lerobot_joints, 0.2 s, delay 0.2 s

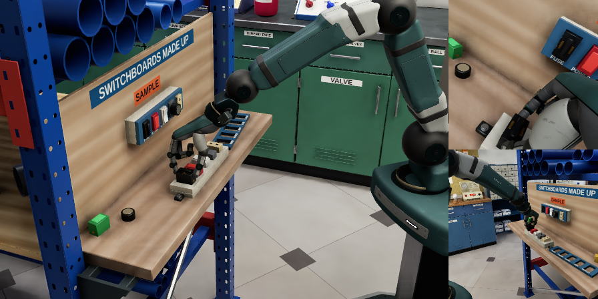R joints 17 16 107 17 27, 622 -140 915, 19 23 -95, 78 -62 0, 21, tips 16 22 124, 15 71 125, 6 45 63. Torso joints 470. Base. Camera 910 936 1551, -30 -83 -47, -94 34 -1
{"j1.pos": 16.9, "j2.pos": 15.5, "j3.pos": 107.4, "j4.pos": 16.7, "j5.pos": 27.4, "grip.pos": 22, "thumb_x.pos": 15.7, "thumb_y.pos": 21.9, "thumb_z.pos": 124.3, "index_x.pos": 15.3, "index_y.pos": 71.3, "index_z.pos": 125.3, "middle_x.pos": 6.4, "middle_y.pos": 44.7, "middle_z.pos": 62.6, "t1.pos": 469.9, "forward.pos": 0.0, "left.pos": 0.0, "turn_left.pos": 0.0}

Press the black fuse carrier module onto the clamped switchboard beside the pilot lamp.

{"j1.pos": 17.0, "j2.pos": 16.7, "j3.pos": 108.2, "j4.pos": 14.8, "j5.pos": 27.3, "grip.pos": 6, "thumb_x.pos": 17.2, "thumb_y.pos": 43.5, "thumb_z.pos": 119.1, "index_x.pos": 17.9, "index_y.pos": 50.5, "index_z.pos": 119.5, "middle_x.pos": 6.4, "middle_y.pos": 44.7, "middle_z.pos": 62.5, "t1.pos": 469.5, "forward.pos": 0.0, "left.pos": 0.0, "turn_left.pos": 0.0}
